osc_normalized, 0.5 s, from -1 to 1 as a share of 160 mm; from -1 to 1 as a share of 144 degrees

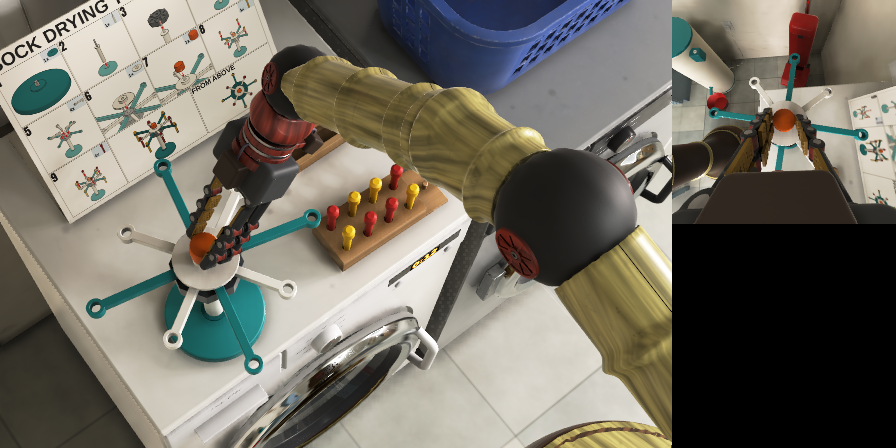R 657 -7 272, 12 49 -87, 97 -26 -1, 36. Base. Camera 253 344 1496, 22 -35 -91, -78 -62 5

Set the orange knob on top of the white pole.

[-0.005, 0.002, 0.006, 0.002, 0.002, 0.000, 0.25, 0.000, 0.000, 0.000]
